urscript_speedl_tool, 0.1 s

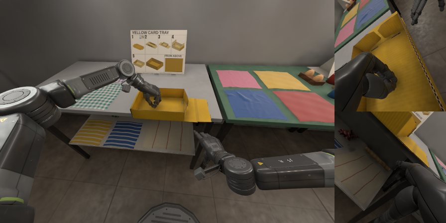R 152 504 241, -5 96 27, -16 -27 95, 96, tips 15 -12 123, 25 134 107, 4 106 125, -12 107 122, -28 104 102. L -80 403 445, 0 100 0, -100 0 -8, 0, tips 14 -42 123, 22 -52 126, 4 -51 125, -12 -51 121, -28 -53 109. Base. Head 6 36. Camera 1266, -1 71 70, 100 2 0

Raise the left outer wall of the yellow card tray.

speedl(in_tool([0.000, 0.000, 0.000, 0.00, 0.00, 0.00]), a=5) # right
rq_move(0) # right
set_thumb([0.000, 0.000, 0.000]) # right
set_index([0.001, 0.025, -0.021]) # right
set_middle([0.000, 0.000, 0.000]) # right
set_ring([0.000, 0.000, 0.000]) # right
set_little([0.000, 0.000, 0.000]) # right
speedl(in_tool([0.000, 0.000, 0.000, 0.00, 0.00, 0.00]), a=5) # left
rq_move(255) # left
set_thumb([0.000, 0.000, 0.000]) # left
set_index([0.000, 0.000, 0.000]) # left
set_middle([0.000, 0.000, 0.000]) # left
set_ring([0.000, 0.000, 0.000]) # left
set_little([0.000, 0.000, 0.000]) # left
set_base([0.000, 0.000, 0.00])
set_head([0.00, 0.00])
